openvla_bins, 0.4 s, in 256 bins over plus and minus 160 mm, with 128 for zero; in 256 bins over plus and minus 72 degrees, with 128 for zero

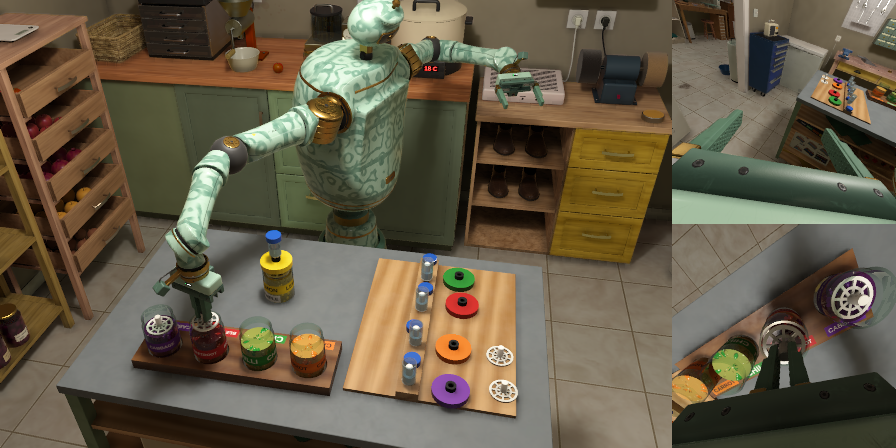R -303 205 1413, 3 81 58, -87 -26 42, 12. L 607 -392 2005, 14 81 -57, -99 10 -10, 110. Base. Camera 1125, -3 -82 -58

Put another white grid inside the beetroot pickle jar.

128 144 140 128 128 128 1 128 128 128 128 128 128 255 128 128 128
